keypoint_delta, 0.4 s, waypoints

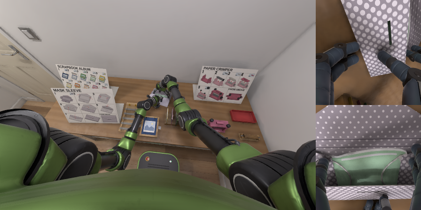R 33 805 580, 5 100 9, 96 -2 -29, 126, tips 0 -75 145, 12 74 147, -12 74 147. L 15 802 481, 31 89 33, 61 -45 65, 29, tips 0 23 145, 12 -23 146, -12 -22 146. Base. Head 6 60. Camera 827, 0 87 50, 100 0 0

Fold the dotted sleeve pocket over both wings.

R502509498506498497489500502t500502500i500500500m500493502 L507502511495506494487505486t500501500i500499500m500499500 B500500500
